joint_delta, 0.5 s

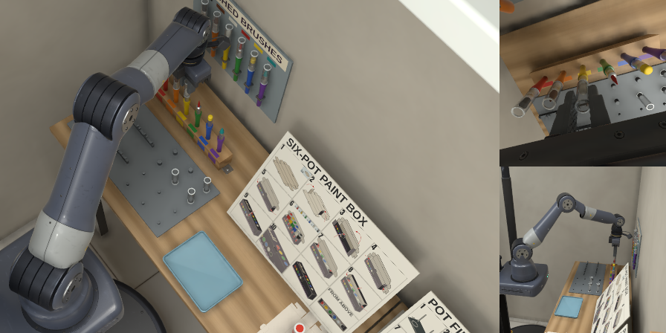R joints -22 49 56 0 74 24, 590 217 181, 0 1 -100, -3 -100 -1, 17. Torso joints 510. Base. Camera 8 -443 1509, 37 27 -89, 74 -66 11

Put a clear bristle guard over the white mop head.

R500516513500471499498
